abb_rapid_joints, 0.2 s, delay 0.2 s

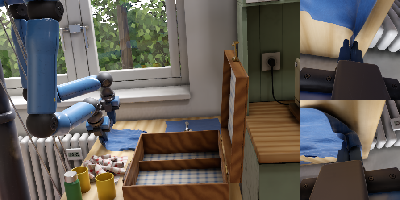R joints -44 -26 113 7 -53 164, 293 23 38, 34 46 -82, -84 54 -4, 6. L joints -14 -9 108 -13 -95 -110, 396 186 46, 12 19 -97, -84 54 0, 6. Torso joints 770. Base. Camera -185 -1514 659, 41 87 -28, 89 -45 -10
T_ROB_R: MoveAbsJ [-44.4,-25.5,113.2,6.9,-53.3,164.3], vmax, fine, tool0;
T_ROB_R: g_MoveTo 6.2;
T_ROB_L: MoveAbsJ [-14.1,-9.3,108.3,-12.6,-94.6,-110.1], vmax, fine, tool0;
T_ROB_L: g_MoveTo 5.5;
Set_torso [770.3];
Set_base [0.0,0.0,0.0];

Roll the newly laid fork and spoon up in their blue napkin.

T_ROB_R: MoveAbsJ [-47.6,-24.6,111.1,4.5,-53.5,168.2], vmax, fine, tool0;
T_ROB_R: g_MoveTo 0.2;
T_ROB_L: MoveAbsJ [-13.5,-10.7,106.7,-12.6,-91.4,-109.7], vmax, fine, tool0;
T_ROB_L: g_MoveTo 0.3;
